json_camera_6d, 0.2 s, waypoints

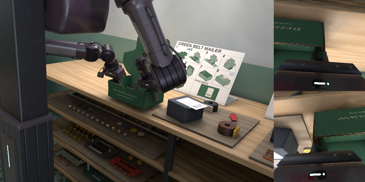R 84 35 1222, 24 74 63, -76 -26 59, 9. L -90 -25 1351, 24 74 63, -76 -27 59, 9. Base. Camera 1282, 8 -94 -33
{"right": {"position": [0.084, 0.035, 1.222], "rotation": [-0.602, 0.623, -0.500, -0.762, -0.261, 0.592], "gripper": 0.009}, "left": {"position": [-0.090, -0.025, 1.351], "rotation": [-0.607, 0.622, -0.495, -0.758, -0.268, 0.595], "gripper": 0.009}, "base": [0.000, 0.000, 0.000]}

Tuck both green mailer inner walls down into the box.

{"right": {"position": [0.082, 0.039, 1.221], "rotation": [-0.604, 0.622, -0.499, -0.761, -0.263, 0.593], "gripper": 0.000}, "left": {"position": [-0.091, -0.021, 1.350], "rotation": [-0.608, 0.621, -0.495, -0.758, -0.268, 0.595], "gripper": 0.001}, "base": [0.000, 0.000, 0.000]}
